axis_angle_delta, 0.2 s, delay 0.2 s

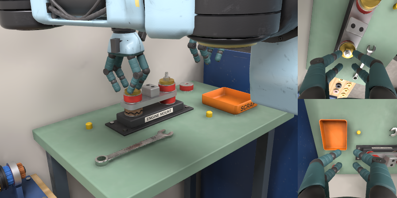R 442 -174 149, 0 0 -100, 0 100 0, 27, tips 19 -21 131, 19 21 131, -19 21 131, -19 -21 131. L 487 75 113, 0 0 -100, -94 -35 0, 22, tips 19 19 131, 19 -19 131, -19 -19 131, -19 19 131. Base. Camera -119 495 346, 73 -59 -35, -64 -77 -4

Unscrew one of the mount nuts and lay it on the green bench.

right position: 0.0 0.0 0.0; gripper: 2.7; thumb: 0.0 0.0 0.0; index: 0.0 0.1 0.0; middle: 0.0 0.0 0.0; ring: 0.0 0.0 0.0
left position: 1.4 0.0 -0.1; rotation: 0.00 0.00 -1.00 45.9; gripper: 2.2; thumb: 0.0 0.0 0.0; index: 0.0 0.0 0.0; middle: 0.0 0.0 0.0; ring: 0.0 0.0 0.0
base: 0.0 0.0 0.0
